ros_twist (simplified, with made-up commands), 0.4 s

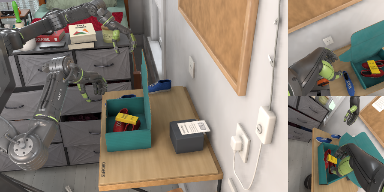R 443 -49 228, 15 7 -99, 54 83 14, 36, tips 15 22 124, 21 72 125, 4 74 125, -12 75 122, -28 77 110. L 580 208 298, 0 -32 -95, -100 -2 0, 41, tips 15 -19 124, 21 -75 125, 4 -75 125, -12 -75 121, -27 -77 109. Base. Camera 569 -1110 836, 6 86 -51, 100 -9 -4

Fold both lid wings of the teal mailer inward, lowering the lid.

right_twist: {linear: {x: 0.122, y: -0.094, z: 0.050}, angular: {x: 0.18, y: 0.21, z: -0.63}}
right_gripper: {position: 0.040}
right_thumb: {thumb_x: 0.001, thumb_y: -0.002, thumb_z: 0.000}
right_index: {index_x: 0.000, index_y: 0.004, index_z: -0.001}
right_middle: {middle_x: 0.000, middle_y: 0.004, middle_z: 0.001}
right_ring: {ring_x: 0.000, ring_y: 0.000, ring_z: 0.000}
right_little: {little_x: 0.000, little_y: 0.000, little_z: 0.000}
left_twist: {linear: {x: 0.153, y: -0.058, z: -0.046}, angular: {x: -0.01, y: 0.01, z: -0.04}}
left_gripper: {position: 0.041}
left_thumb: {thumb_x: 0.000, thumb_y: 0.000, thumb_z: 0.000}
left_index: {index_x: 0.000, index_y: 0.000, index_z: 0.000}
left_middle: {middle_x: 0.000, middle_y: 0.000, middle_z: 0.000}
left_ring: {ring_x: 0.000, ring_y: 0.000, ring_z: 0.000}
left_little: {little_x: 0.000, little_y: 0.000, little_z: 0.000}
cmd_vel: {linear: {x: 0.000, y: 0.000}, angular: {z: 0.000}}
